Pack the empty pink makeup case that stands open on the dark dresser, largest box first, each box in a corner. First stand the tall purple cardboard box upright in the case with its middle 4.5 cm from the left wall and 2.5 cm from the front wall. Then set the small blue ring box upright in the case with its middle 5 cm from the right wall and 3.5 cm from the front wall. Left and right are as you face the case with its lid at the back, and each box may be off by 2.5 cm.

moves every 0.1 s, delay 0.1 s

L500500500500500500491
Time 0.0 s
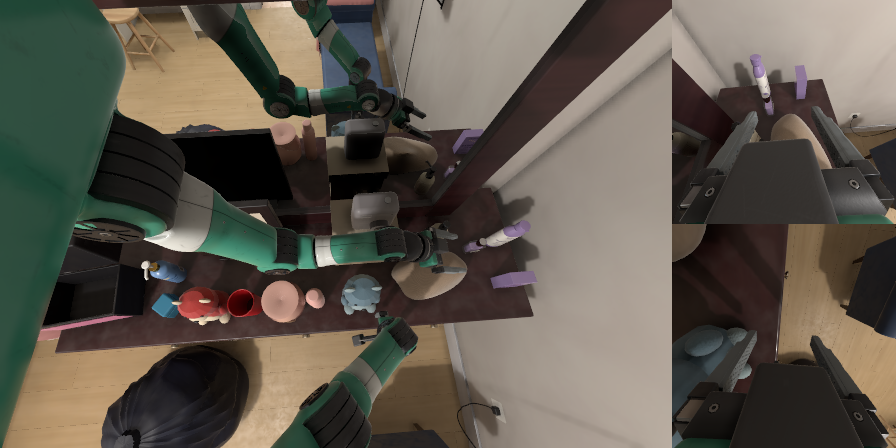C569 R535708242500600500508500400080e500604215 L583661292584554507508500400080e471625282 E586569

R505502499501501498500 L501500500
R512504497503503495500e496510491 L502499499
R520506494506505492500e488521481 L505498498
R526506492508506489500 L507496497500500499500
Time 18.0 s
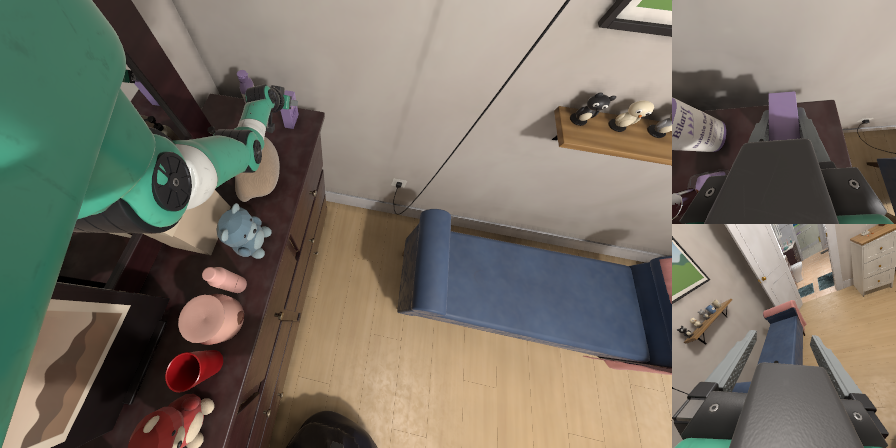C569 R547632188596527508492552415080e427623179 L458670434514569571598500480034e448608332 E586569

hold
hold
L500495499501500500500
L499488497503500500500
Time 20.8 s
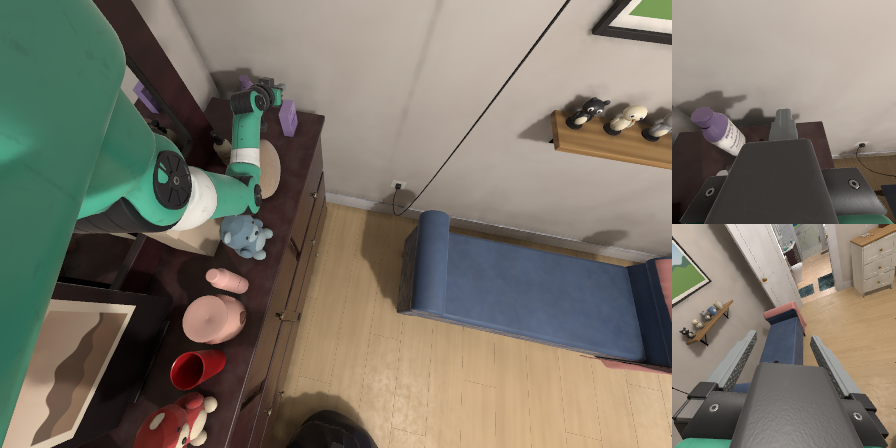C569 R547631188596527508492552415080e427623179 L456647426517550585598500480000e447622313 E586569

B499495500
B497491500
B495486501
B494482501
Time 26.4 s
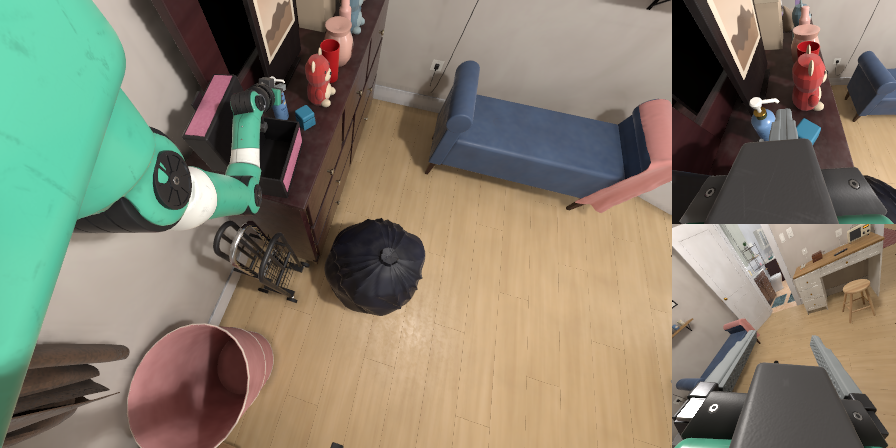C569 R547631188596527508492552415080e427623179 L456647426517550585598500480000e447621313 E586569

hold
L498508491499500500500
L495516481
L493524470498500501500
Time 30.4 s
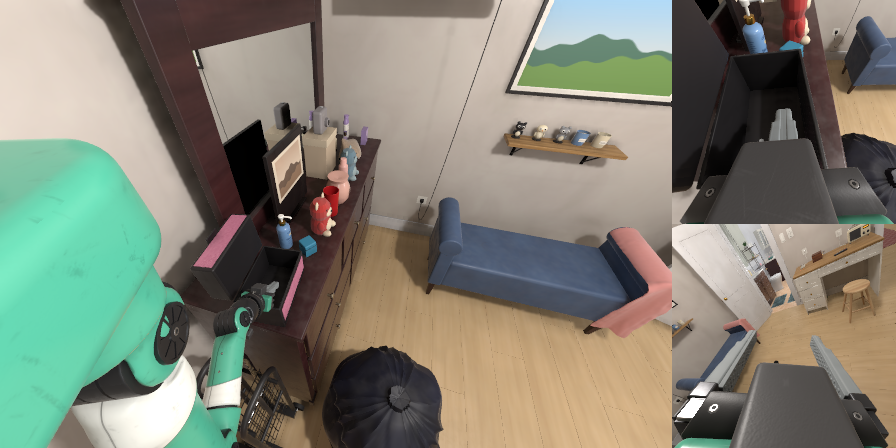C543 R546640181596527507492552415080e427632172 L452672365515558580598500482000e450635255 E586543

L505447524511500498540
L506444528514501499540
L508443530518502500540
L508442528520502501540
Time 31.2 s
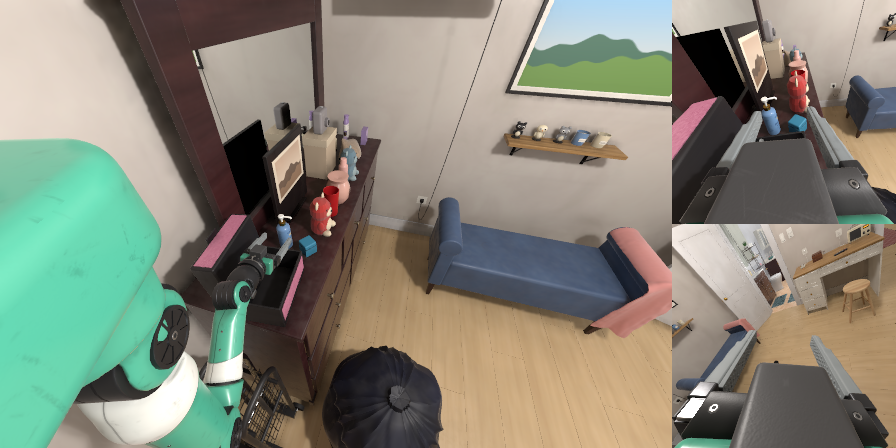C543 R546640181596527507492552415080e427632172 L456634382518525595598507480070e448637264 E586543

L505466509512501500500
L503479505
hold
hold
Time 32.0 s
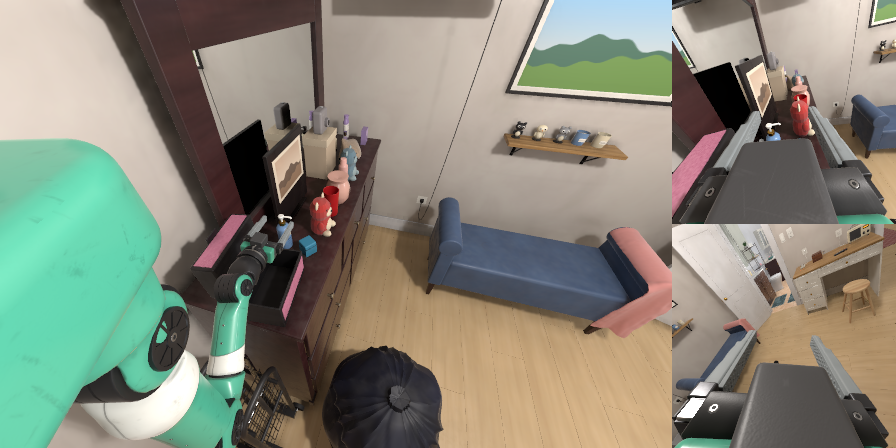C543 R546640181596527507492552415080e427632172 L458623385519512598597510480071e448637267 E586543

hold
B501502500
B502506500
B503511500
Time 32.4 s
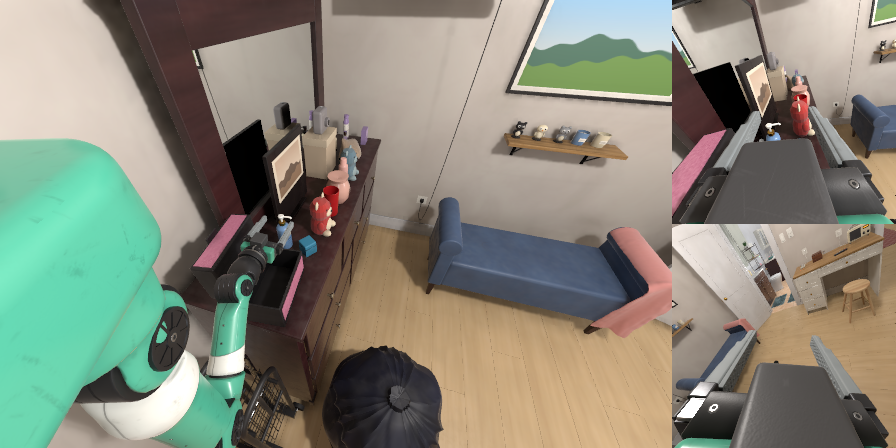C543 R546640181596527507492552415080e427632172 L458623385519512598597511480071e448637267 E586543

B505515499
B507519499
L500500500 B508522499
B509526499
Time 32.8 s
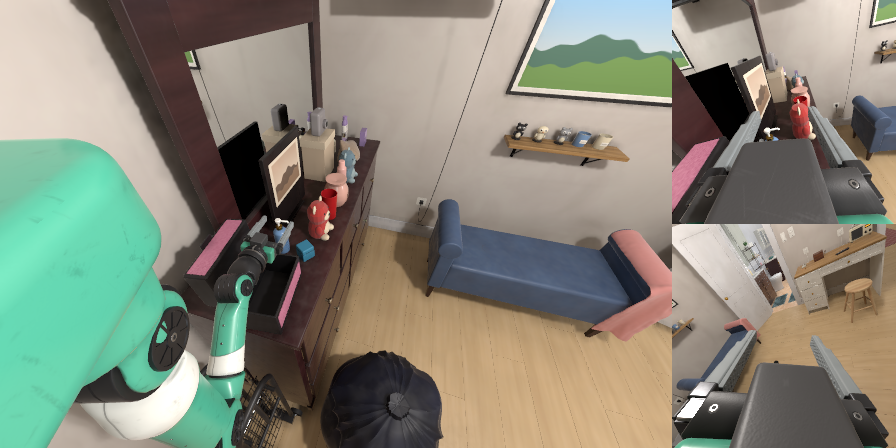C543 R546640181596527507492552415080e427632172 L458623385519512598597510480071e448637267 E586543

B511531499
B512535499
B513538499
B514541498
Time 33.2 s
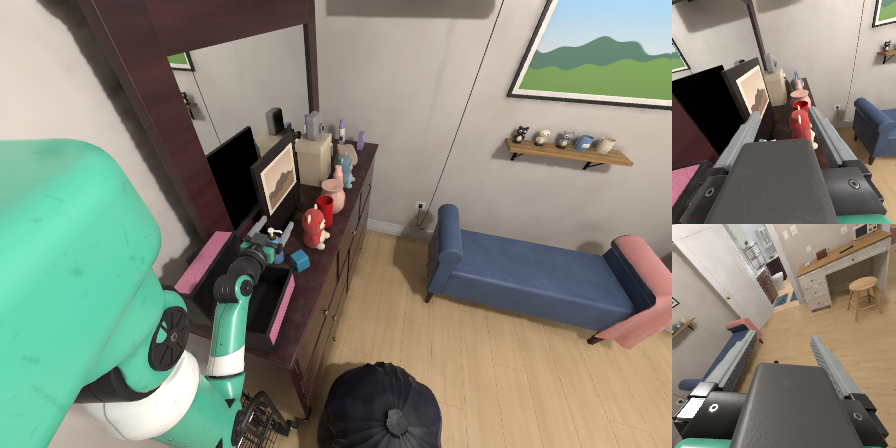C543 R546640181596527507492552415080e426632170 L458623385519511598597510480071e447637265 E586543

B516545498
B517549498
B518552498
B519554498
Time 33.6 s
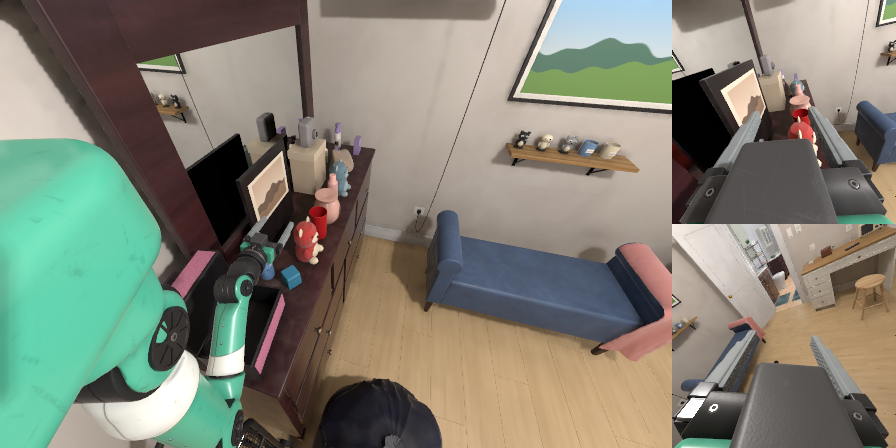C543 R546640181596527507492552415080e426632169 L458623385519511598597511480071e447637264 E586543

B520557498
B520560498
B521562498
B522564497
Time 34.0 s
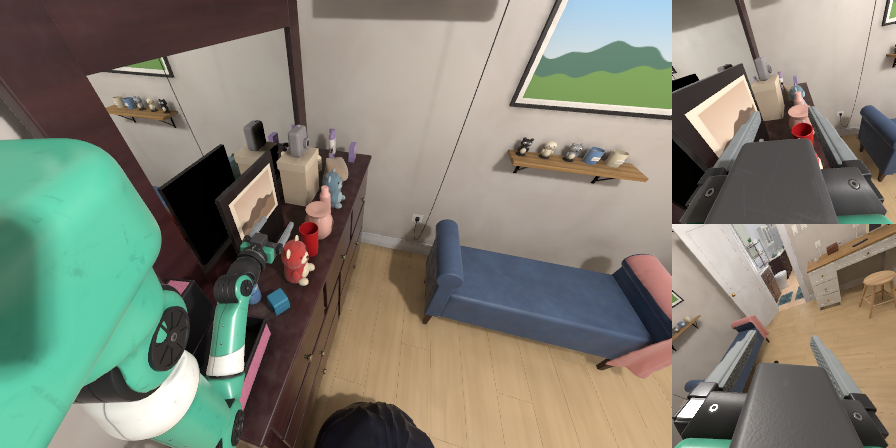C543 R546640181596527507492552415080e426632168 L458623385519511598597511480071e447637264 E586543

B523566497
B523567497
B524569498
B525570498
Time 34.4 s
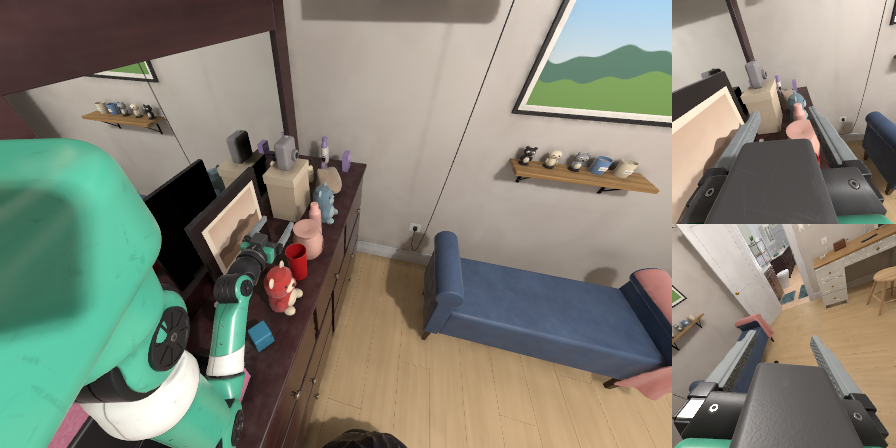C543 R546640181596527507492552415080e426632168 L458623385519511598597511480071e447637263 E586543

B525571497
B525571497
B525572497
B525572497
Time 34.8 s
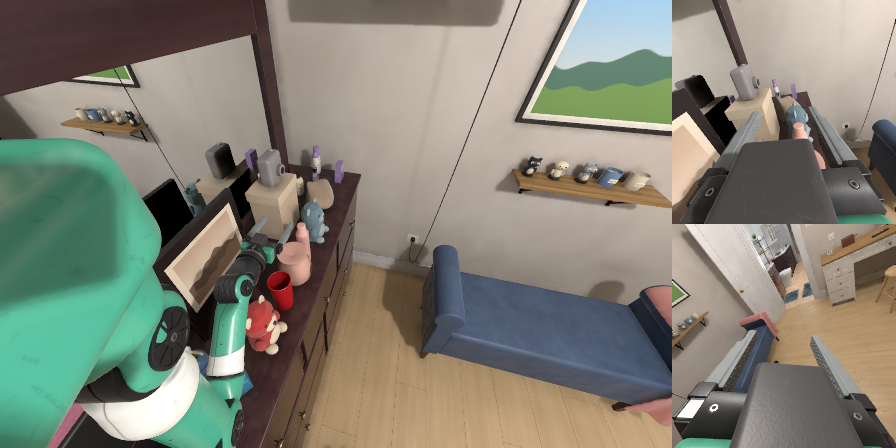C543 R546640181596527507492552415080e427632172 L458623385519511598597511480071e448637267 E586543

B525572497
B525572498
B524572498
B524571497
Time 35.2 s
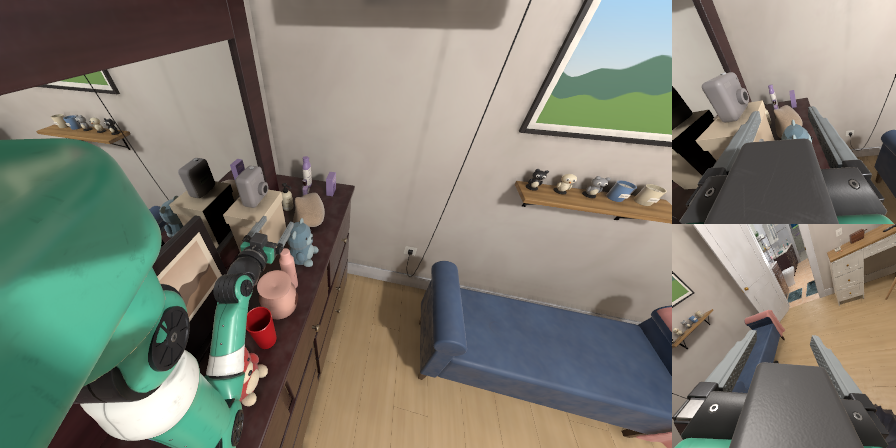C543 R546640181596527507492552415080e426632168 L458623385519511598597511480071e447637263 E586543

B524569497
B524568497
B523566498
B522565498
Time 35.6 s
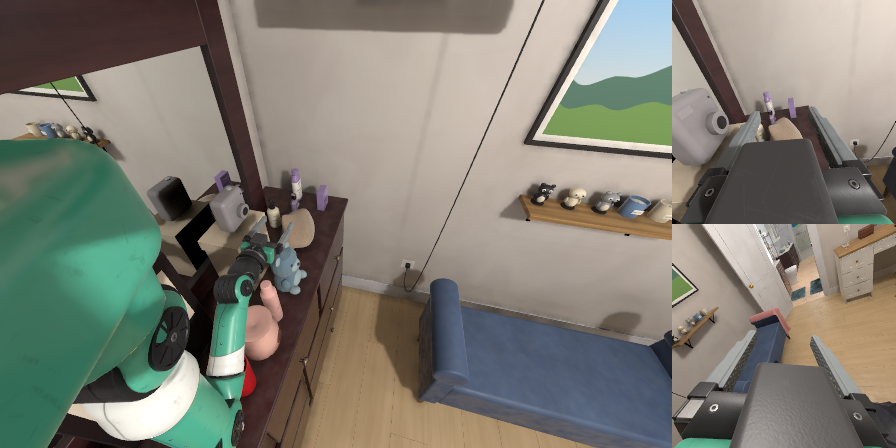C543 R546640181596527507492552415080e426632168 L458623385519511598597511480071e447637263 E586543

B522563498
B521560497
B520557498
B519555498
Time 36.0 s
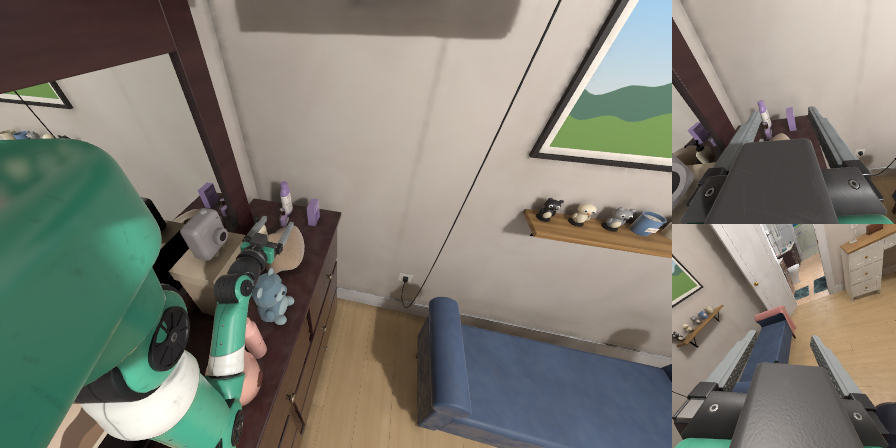C543 R546640181596527507492552415080e426632169 L458623385519511598597510480071e447637264 E586543

B518553498
B517550498
B516546498
B515543498
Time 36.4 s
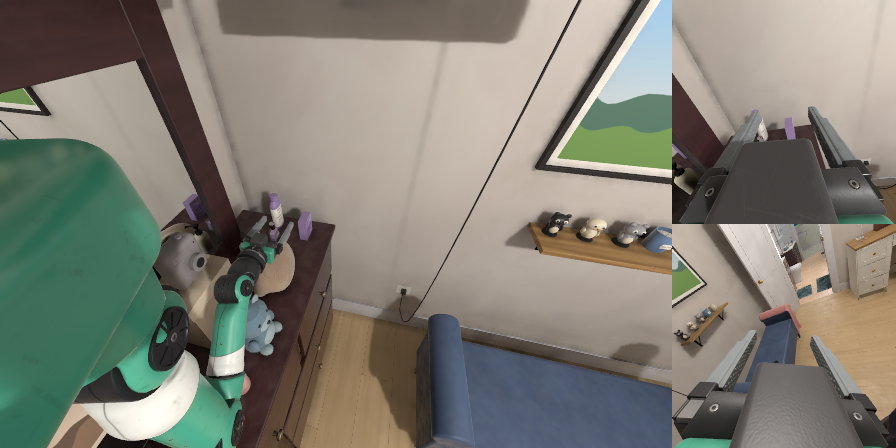C543 R546640181596527507492552415080e426632169 L458623385519511598597511480071e447637264 E586543

B514539499
B512535499
B511532499
B510528499
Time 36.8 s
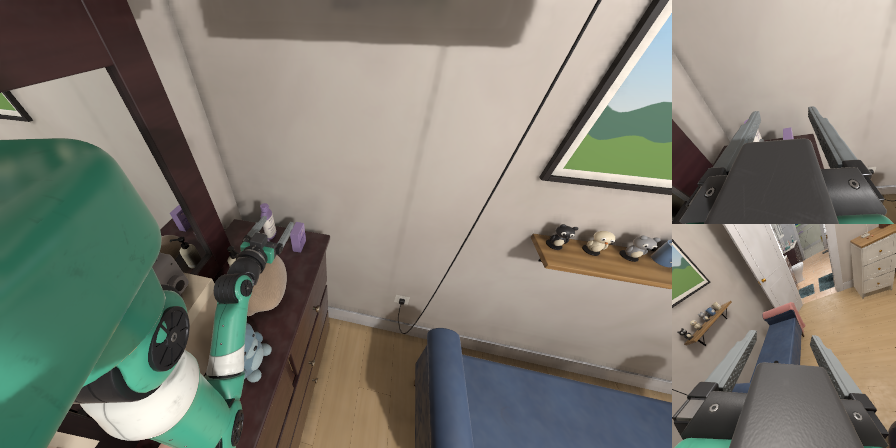C543 R546640181596527507492552415080e426632170 L458623385519511598597510480071e448637265 E586543

B508524499
B507520499
B505516499
B504512499
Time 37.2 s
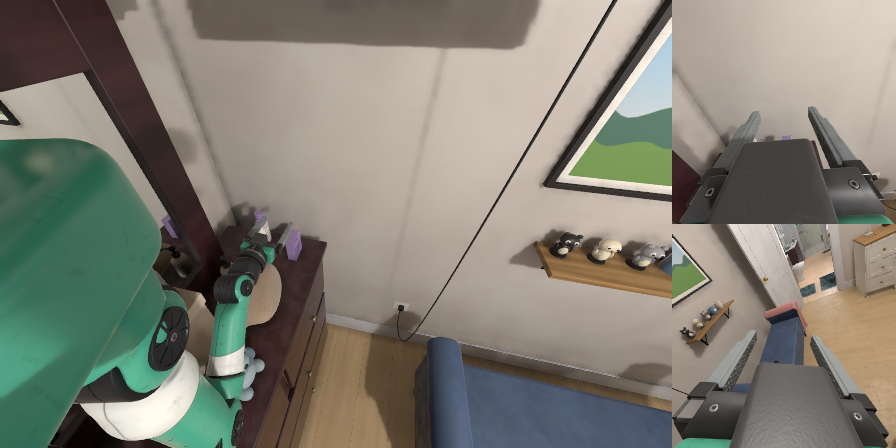C543 R546640181596527507492552415080e426632171 L458623385519511598597511480071e448637266 E586543

hold
hold
hold
hold
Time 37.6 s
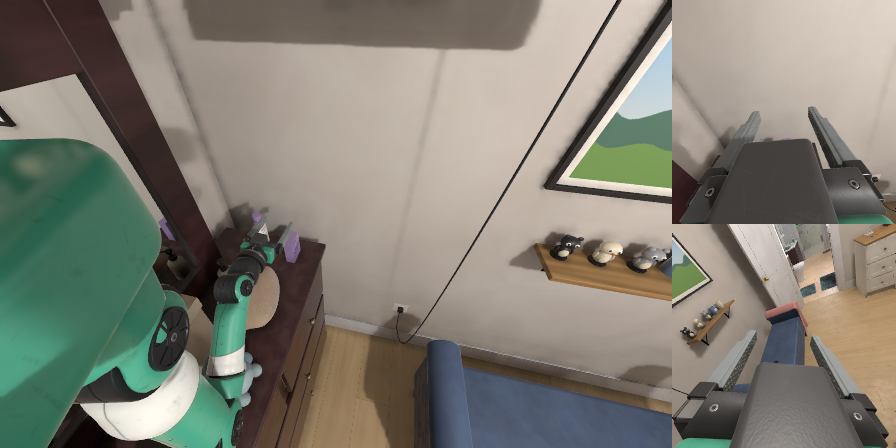C543 R546640181596527507492552415080e427632172 L458623385519512598597511480071e448637267 E586543

hold
hold
L499510506497500500500
L499520513494500500500
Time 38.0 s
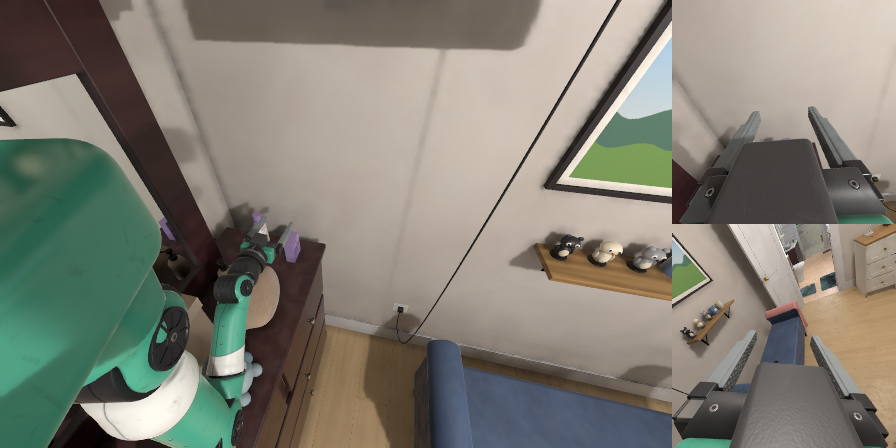C543 R546640181596527507492552415080e427632172 L458623385519512598597510480071e448637267 E586543

L498532520490500500500
L497539523488500500500
L495546526485500500500
L494550527483500499500
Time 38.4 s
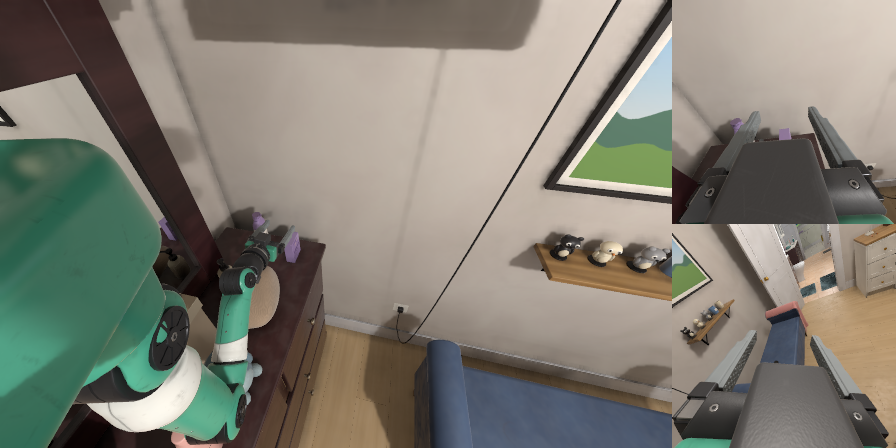C543 R546640181596527507492552415080e427632172 L457635392519523596597508479071e448637273 E586543

L494549526482500499500
L495546523483499499500
L495538518486499500500
L496529513488499500500
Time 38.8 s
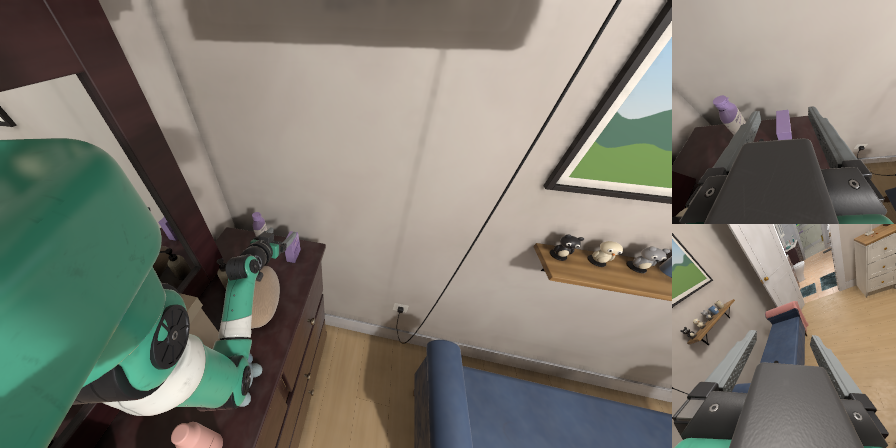C543 R546640181596527507492552415080e427632172 L455651401519541589598502478071e447636284 E586543

L497520508491500500500
L498513505494500500500
hold
L499503501
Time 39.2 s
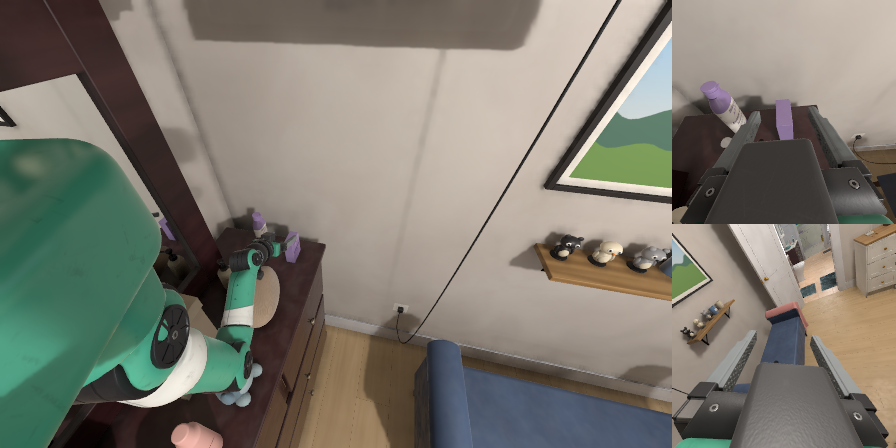C543 R546640181596527507492552415080e427632172 L454658404519550585598500478071e447635291 E586543

hold
hold
hold
L501506507497500500500
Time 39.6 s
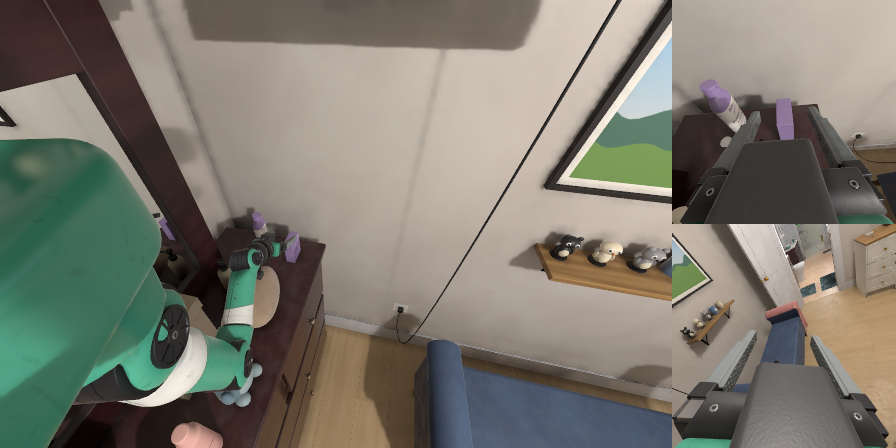C543 R546640181596527507492552415080e427632172 L454659404519550584598500478071e446635291 E586543

L503514514494500501500
L504521521491500502500
L505527525489500503500
L505533527487499503500
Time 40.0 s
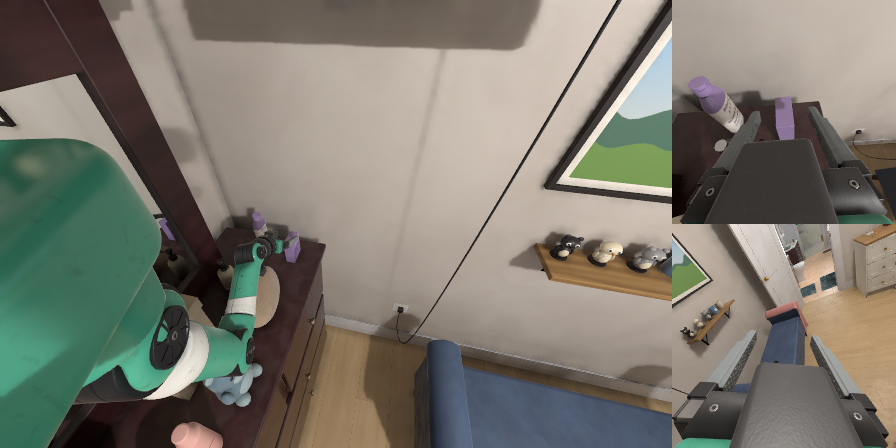C543 R546640181596527507492552415080e427632172 L455664409518556581598500478071e446634297 E586543

L506536528486499503500
L505535524487499503500
L504531519489500503500
L503526514
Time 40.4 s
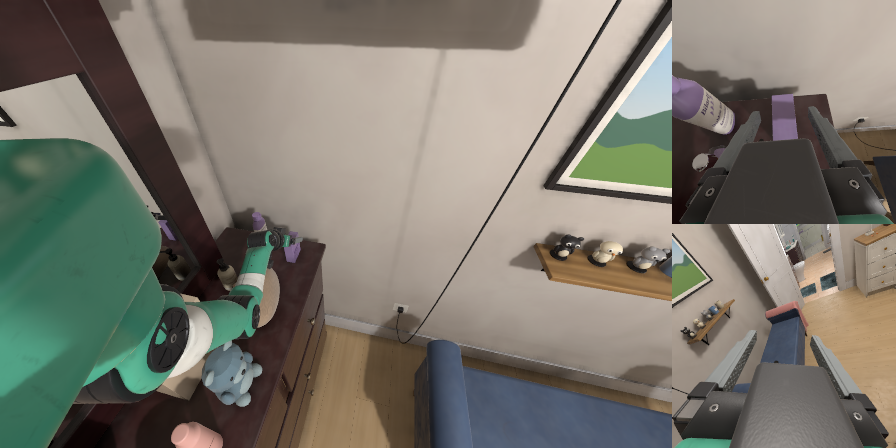C543 R546640181596527507492552415080e427632172 L457675417516567572598500479071e447627312 E586543

L502520510
L502514507
L501509504
L500505503
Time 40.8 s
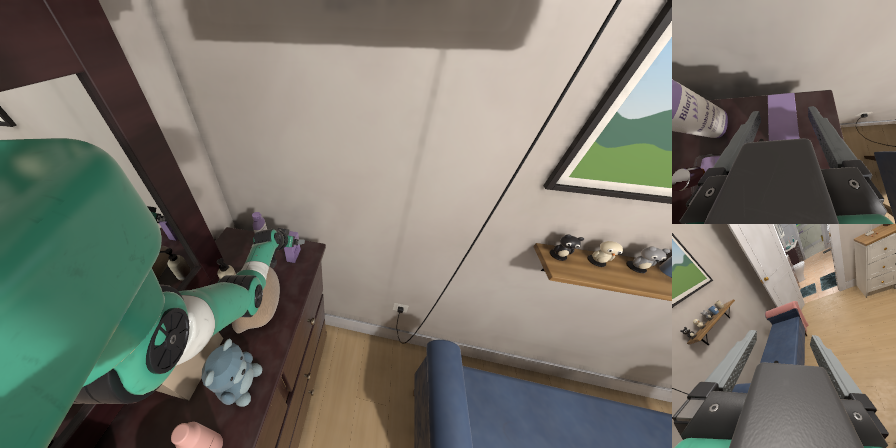C543 R546640181596527507492552415080e427632172 L458683422515572568598500479071e448621321 E586543

hold
hold
L500500500
hold
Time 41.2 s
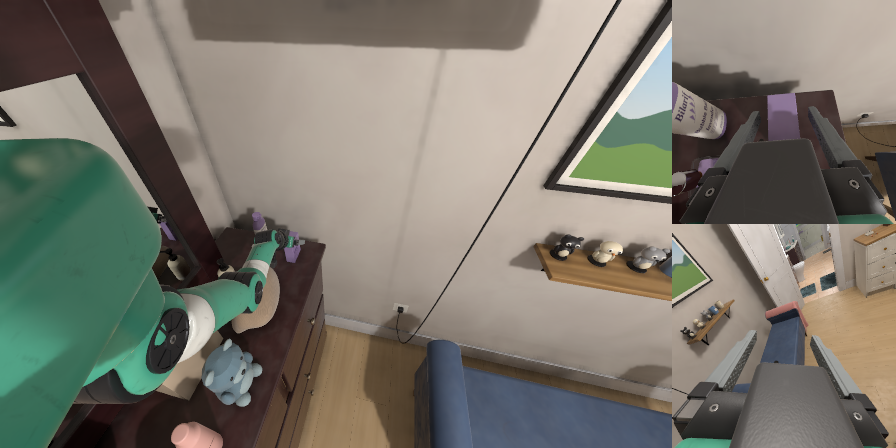C543 R546640181596527507492552415080e427632172 L458684422515572568598500479071e448619323 E586543

L500500500499500500460
L500500500499500500460
L500500500500500500460
L500500500500500500460
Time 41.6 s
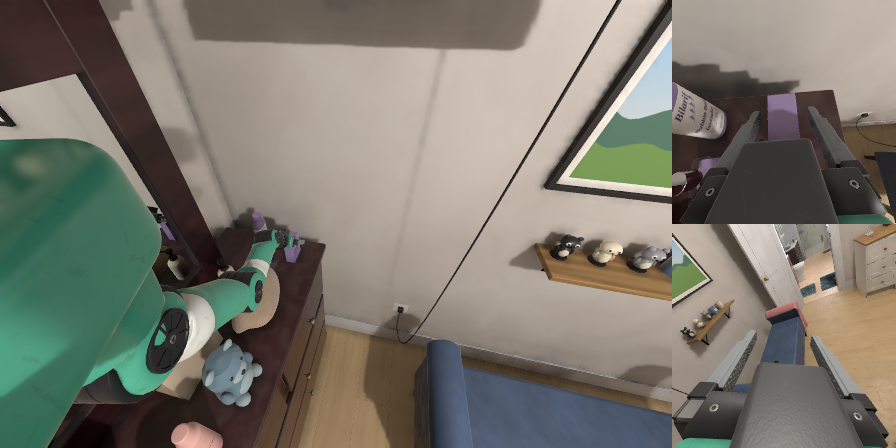C543 R546640181596527507492552415080e427632172 L458684422515572568598500479061e448619323 E586543

L500500499500500500460
L500500500500500500460
hold
hold
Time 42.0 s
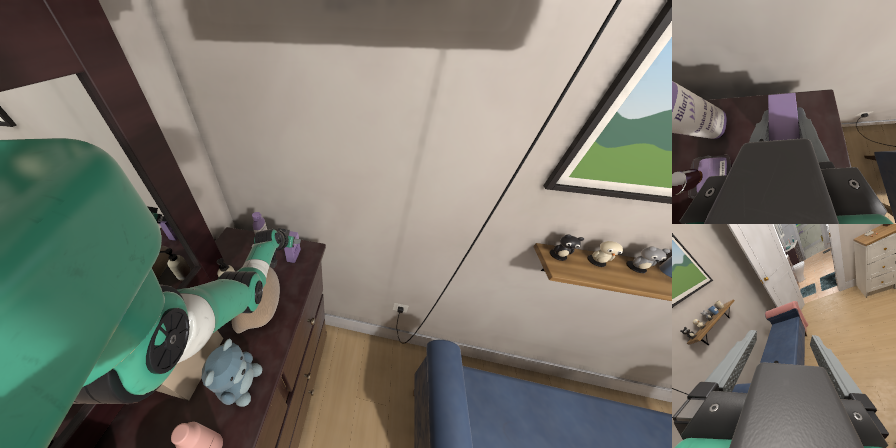C543 R546640181596527507492552415080e427632172 L458684422515572568598500479034e448619323 E586543

hold
hold
L500495499501500500500
L500488497503499499500
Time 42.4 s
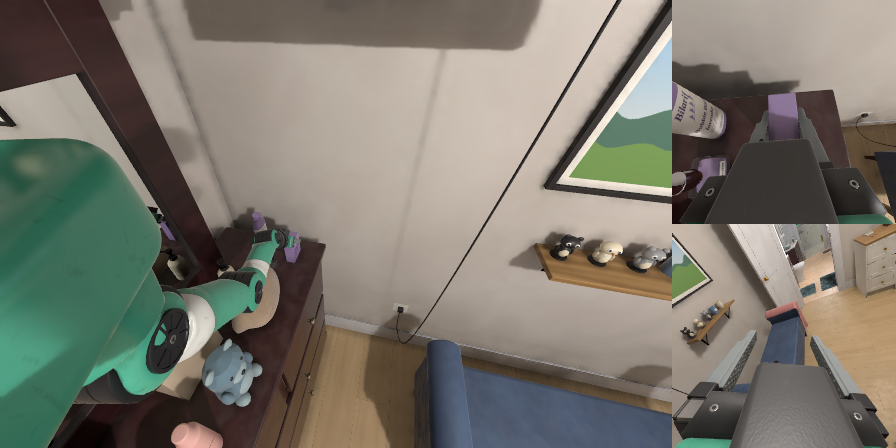C543 R546640181596527507492552415080e427632172 L458684422515572568598500479034e448619323 E586543

L499478495506499499500
L499470492508500498500
L498462490510500498500
L497458488511500497500
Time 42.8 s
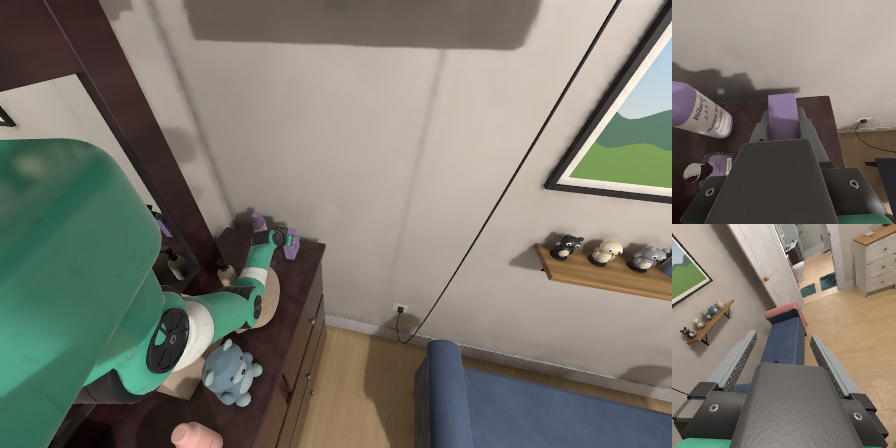C543 R546640181596527507492552415080e427632172 L457676420515567573598500479034e448624317 E586543

L497461489511500497500
L498468491509500498500
L499480495506500499500
hold
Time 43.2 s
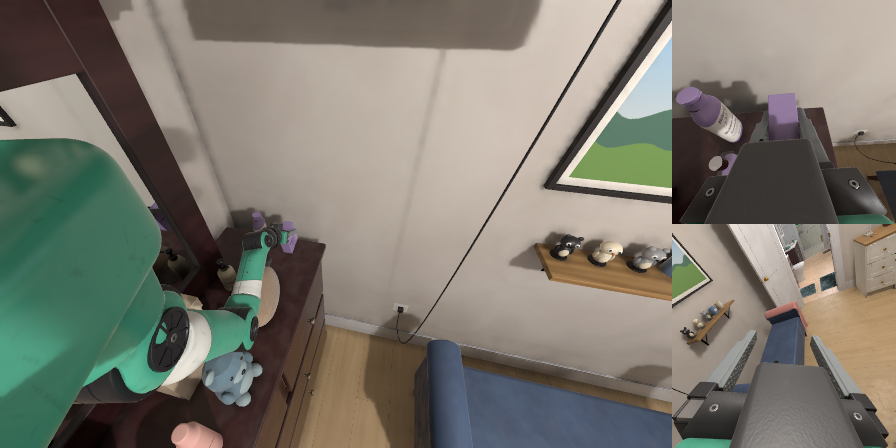C543 R546640181596527507492552415080e427632172 L457663417517558580598500480034e447630307 E586543

L500497500
hold
hold
R500498500 L500498500
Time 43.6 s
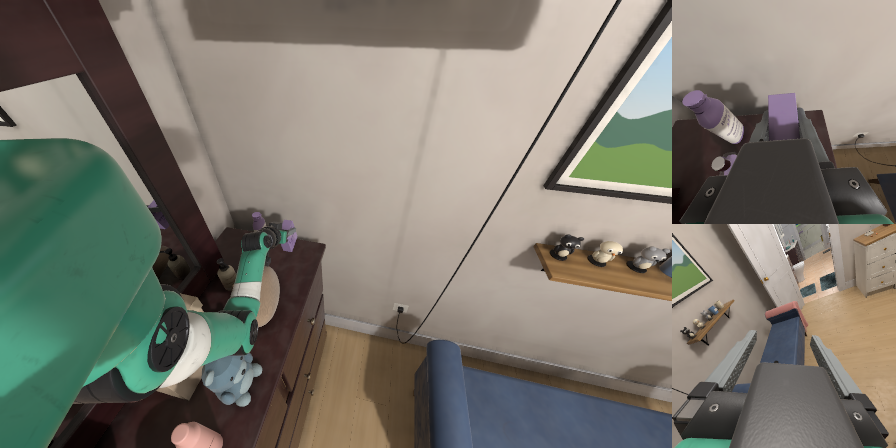C543 R546640181596527507492552415080e427632172 L456662416517556581598500480034e447630305 E586543

R500493500e500493500 L500493500e500494500
R500486500e500486500 L500486500e500486500
R500478500e500478500 L500478500e500478500
R500472500e501475500 L500471500e500475500
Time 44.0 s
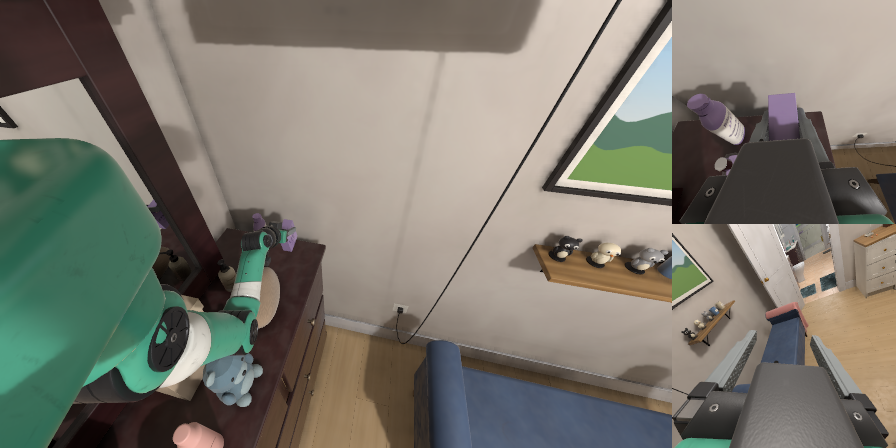C543 R546639181596527507492552415080e427633172 L456661416517556581598500480034e447631305 E586543

R500468500e501474500 L500468500e500474500
R500470500e501474500 L500470500e500474500
R500473500e500474500 L500473500e500474500
R500475500e500474500 L500475500e500474500
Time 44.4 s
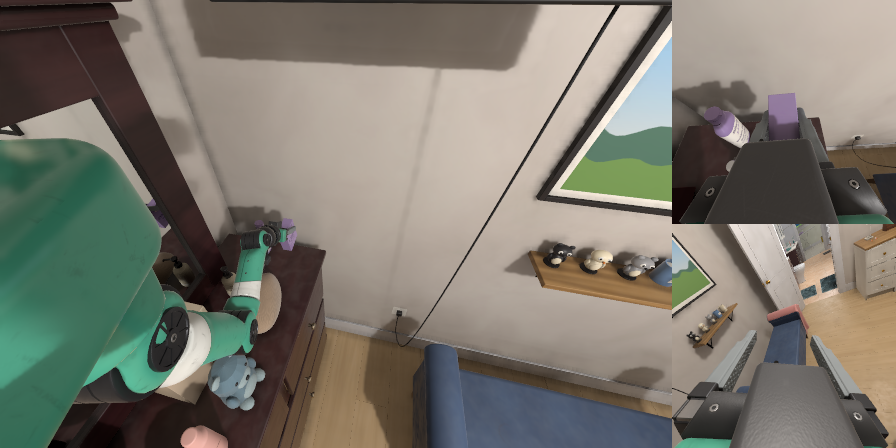C543 R546638181596527507492552415080e427633172 L456660416517556581598500480034e447631306 E586543

R500474500e500474500 L500474500e500474500
R500475500e500474500 L500475500e500474500
R500475500e500474500 L500474500e500474500
R500475500e500474500 L500475500e500474500
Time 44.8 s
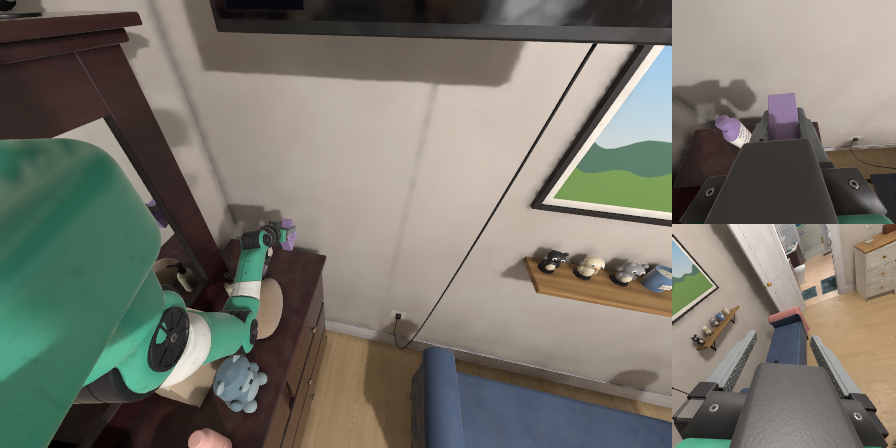C543 R546638181596527507492552415080e427633172 L456660416517556581598500480034e447631306 E586543

R500474500e500474500 L500474500e500474500
R500477501e500474500 L500477500e500474500
R500483501e499476499 L500482500e500476499
R500491500
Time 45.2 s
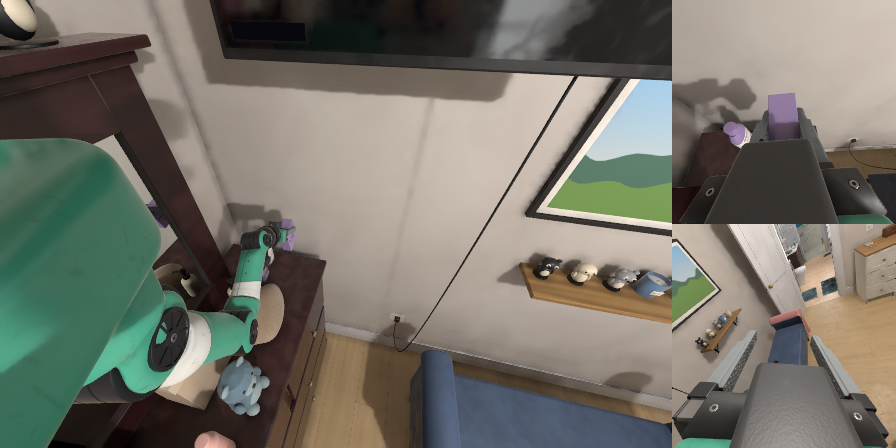C543 R546639181596527507492552415080e427633172 L456661416517556581598500480034e447631306 E586543

hold
hold
hold
hold
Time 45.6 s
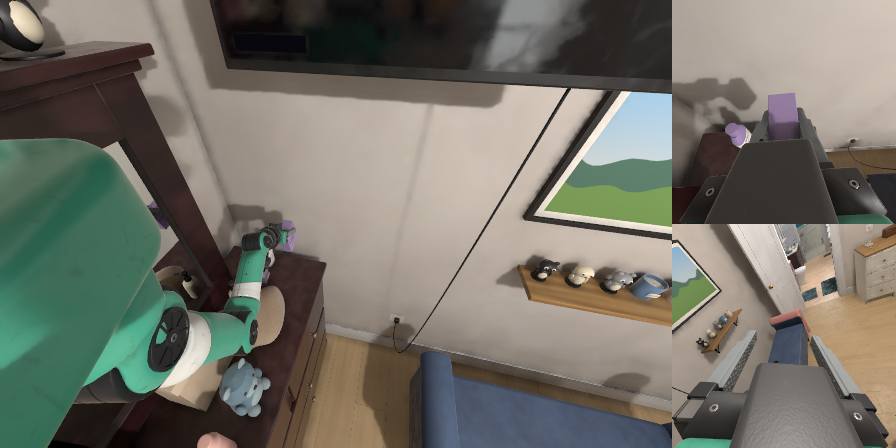C543 R546640181596527507492552415080e427632172 L456662416517556581598500480034e447630305 E586543

hold
B499498500
B498494500
L500500500 B496489501
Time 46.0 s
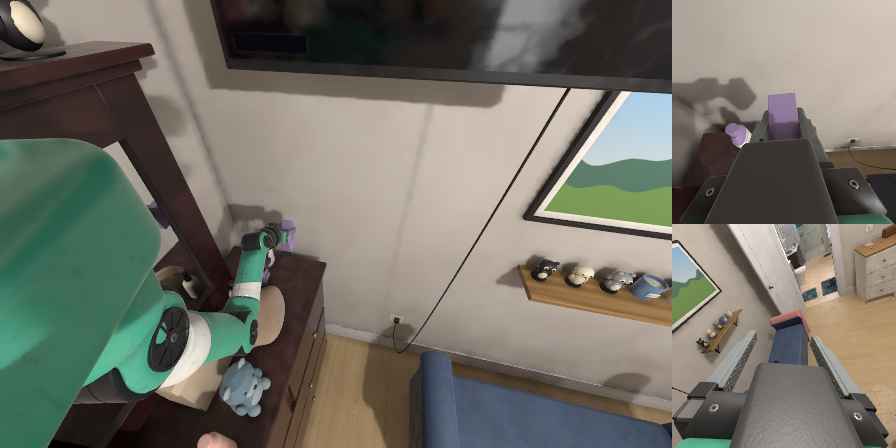C543 R546640181596527507492552415080e427632172 L456662416517556581598500480034e447630306 E586543

B495485501
B494481501
B492477501
B491473501
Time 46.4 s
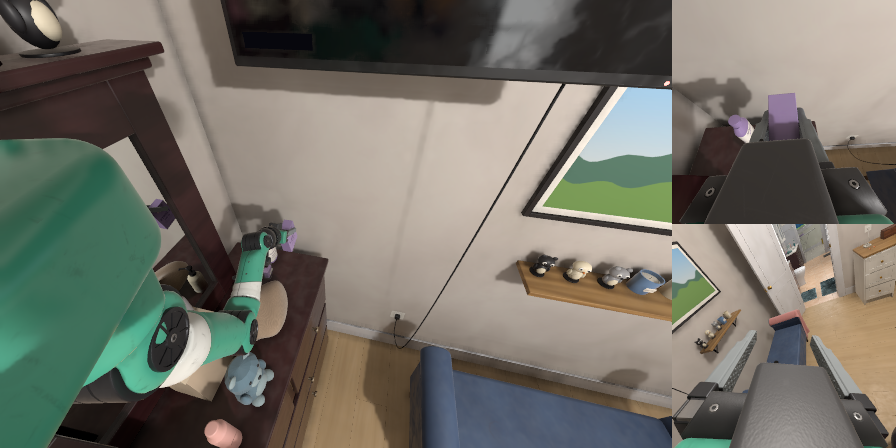C543 R546640181596527507492552415080e427632173 L457662416517556581598500480034e447630307 E586543

B489469501
B488465502
B487461502
B486458502
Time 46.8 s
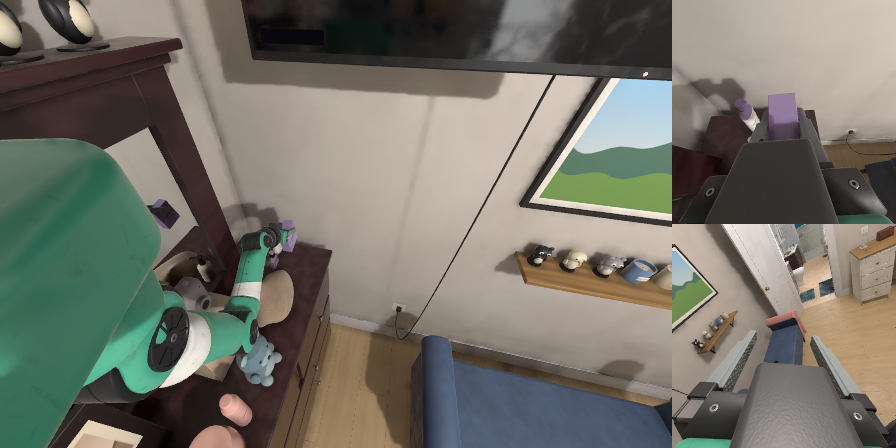C543 R546640181596527507492552415080e427632174 L457662416517556581598500480034e448630308 E586543

B485455502
B483451502
B482448502
B481445503
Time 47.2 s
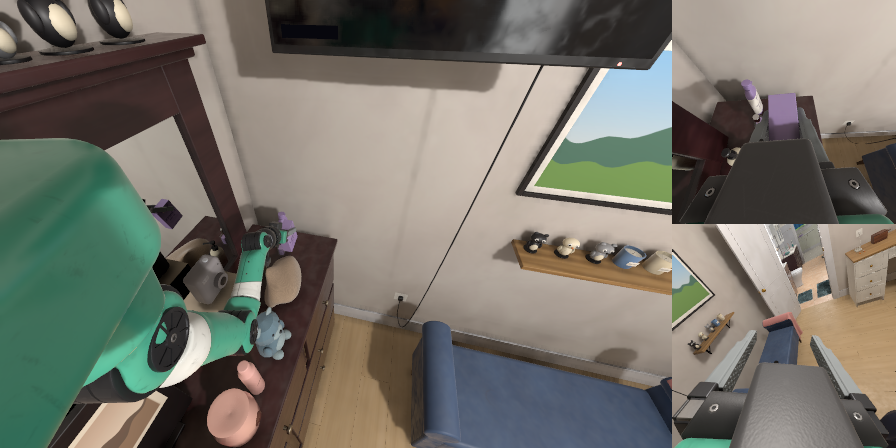C543 R546640181596527507492552415080e427632175 L457662416517556581598500480034e448630308 E586543

B481442503
B480440503
B479438503
B478436503
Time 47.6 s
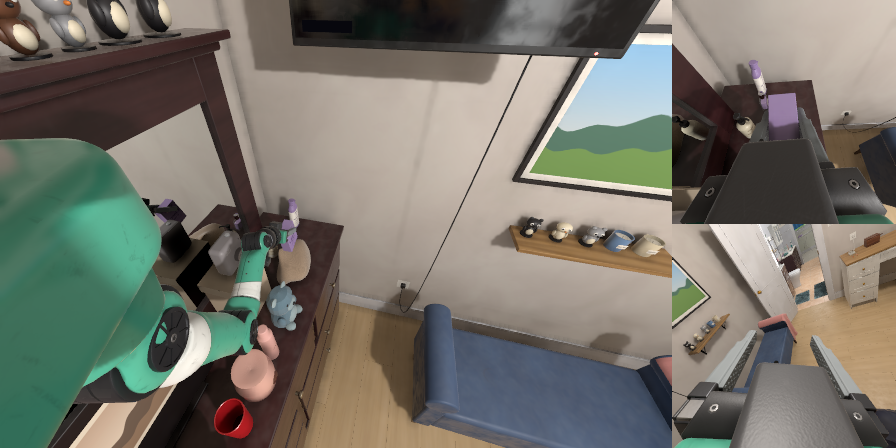C543 R546640181596527507492552415080e427632175 L457662416517556581598500480034e448630309 E586543

B477433503
B477432503
B477431503
B476430503
